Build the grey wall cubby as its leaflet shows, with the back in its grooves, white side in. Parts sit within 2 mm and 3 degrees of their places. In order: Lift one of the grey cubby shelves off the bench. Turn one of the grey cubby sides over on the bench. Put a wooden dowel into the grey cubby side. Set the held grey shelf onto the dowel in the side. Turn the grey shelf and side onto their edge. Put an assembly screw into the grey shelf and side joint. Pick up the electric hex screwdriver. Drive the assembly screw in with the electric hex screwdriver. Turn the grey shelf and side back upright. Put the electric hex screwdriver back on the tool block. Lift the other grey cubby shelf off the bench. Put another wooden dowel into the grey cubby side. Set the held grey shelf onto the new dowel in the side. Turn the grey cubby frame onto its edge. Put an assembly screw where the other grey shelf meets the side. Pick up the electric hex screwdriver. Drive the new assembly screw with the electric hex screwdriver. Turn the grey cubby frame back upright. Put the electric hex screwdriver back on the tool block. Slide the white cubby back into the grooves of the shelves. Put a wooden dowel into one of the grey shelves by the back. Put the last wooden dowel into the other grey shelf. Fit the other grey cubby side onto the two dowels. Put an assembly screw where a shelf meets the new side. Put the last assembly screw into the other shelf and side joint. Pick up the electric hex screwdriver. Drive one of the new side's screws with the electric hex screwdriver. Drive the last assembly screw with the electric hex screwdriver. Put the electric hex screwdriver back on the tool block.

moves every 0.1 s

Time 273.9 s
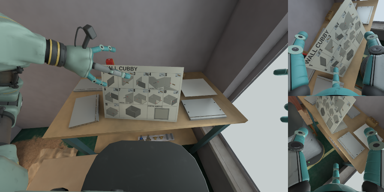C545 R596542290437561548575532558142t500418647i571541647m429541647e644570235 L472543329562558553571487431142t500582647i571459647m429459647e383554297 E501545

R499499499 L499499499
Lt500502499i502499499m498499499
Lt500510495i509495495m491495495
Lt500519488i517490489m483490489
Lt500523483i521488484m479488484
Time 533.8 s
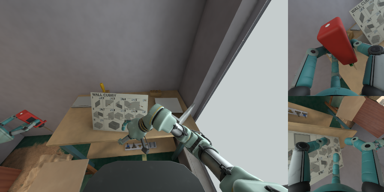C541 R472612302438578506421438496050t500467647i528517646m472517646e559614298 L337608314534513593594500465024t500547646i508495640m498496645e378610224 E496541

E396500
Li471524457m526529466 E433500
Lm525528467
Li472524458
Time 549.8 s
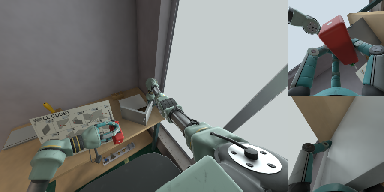C541 R517658400502600500406502534007t500481645i502506645m493507642e534592333 L469604311574531559474595482024t500549646i508498640m499498644e403627224 E474541

L548537488499529506500e510501520
L543541488499529506500e510500521
L538543488499530507500e509498523
L531546490499531508500
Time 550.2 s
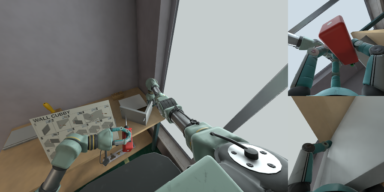C541 R517658400502600500406502534007t500481645i502506645m493507642e534592333 L482615307585535538466593490024t500549646i508498640m499498644e406627230 E474541

L524548491500531508500
L515549494500531509500
L507549498500531510500
L501543504501528510500
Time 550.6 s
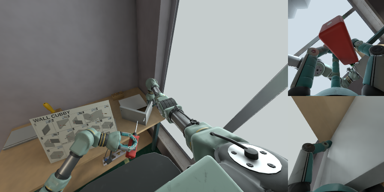C541 R517658400502600500406502534007t500481645i502506645m493507642e534592333 L489632303590544506456590504024t500549646i508498640m499498644e408625239 E474541

L498535509501523509500
L499523511501515507500
L501513511
L502505508500504503500
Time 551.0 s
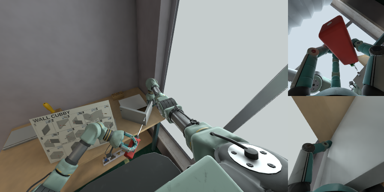C541 R517658400502600500406502534007t500481645i502506645m493507642e534592333 L489641304586550489451586514024t500549646i508498640m499498644e410621248 E474541

hold
hold
hold
hold
hold
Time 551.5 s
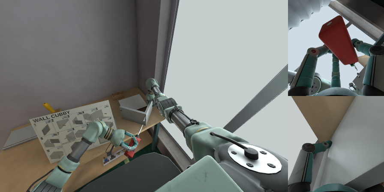C541 R517658400501600500406501534007t500481645i502506645m493507642e534592333 L489642306585552487450585515024t500549646i508498640m499498644e411620250 E474541

hold
L500500502
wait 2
L500500501
L500499501
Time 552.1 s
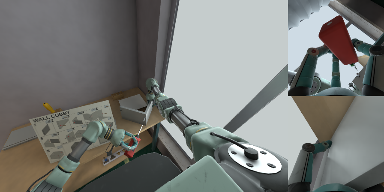C541 R517658400501600500406501534007t500481645i502506645m493507642e534592333 L489642306585552487450585515024t500549646i508498640m499498644e411620250 E474541

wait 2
L502498503500499500500
L503498505
L505497508501498500500
L506496510502497500500
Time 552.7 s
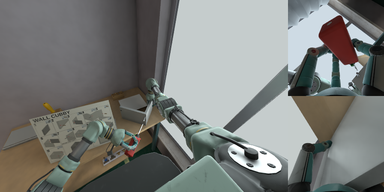C541 R517658400501600500406501534007t500481645i502506645m493507642e534592333 L489642307585551488450586514024t500549646i508498640m499498644e412620251 E474541

L506496510502497500500
L506496509502497500500
hold
L503498504
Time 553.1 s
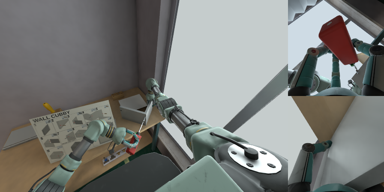C541 R517658400501600500406501534007t500481645i502506645m493507642e534592333 L490641310585551491450585515024t500549646i508498640m499498644e413620251 E474541

hold
hold
hold
L501499501
hold
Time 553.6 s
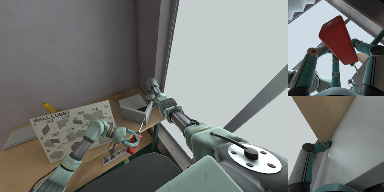C541 R517658400501600500406501534007t500481645i502506645m493507642e534592333 L491641310585552492450585515024t500549646i508498640m499498644e413620252 E474541

L502499503
L503499504
L503499505
L503498505
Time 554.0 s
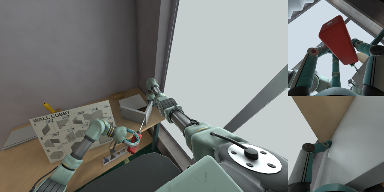C541 R517658400501600500406501534007t500481645i502506645m493507642e534592333 L491641311585551492450585515024t500549646i509498640m499498644e414620252 E474541

L502498505
L502497504e505500504
L502497503t500446473i466517463m529527464
L502496503
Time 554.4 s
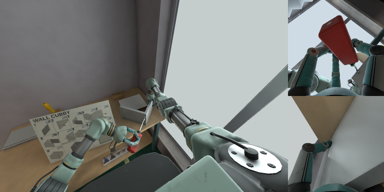C541 R517658401501600500406501534007t500481645i502506645m493507642e534592333 L492641312585552492450585515024t500549646i508497640m499498644e415620253 E474541

hold
L502497503500500500500t500444472i466518463m530527464
hold
hold
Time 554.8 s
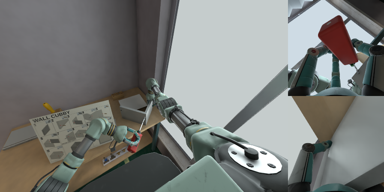C541 R518658401501600500406501534007t500481645i502506645m493507642e534592333 L492641312585552491450585514024t500549646i508497640m499498644e415620253 E474541

L502498503
hold
L502498503
hold
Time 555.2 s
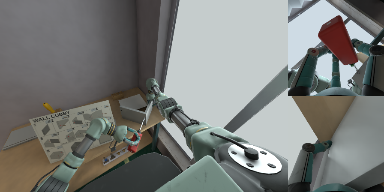C541 R518658401501600500406501534007t500481645i502506645m493507642e534592333 L492641312585552491450585514024t500549646i508497640m499498644e415620253 E474541

L501498503
L501498503
Lt500444471
L501498503
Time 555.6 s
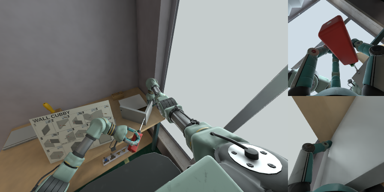C541 R518658401501600500406501534007t500481645i502506645m493507642e534592333 L492641313585551491450586514024t500549646i508497640m499498644e416620254 E474541

hold
hold
L501498503
hold
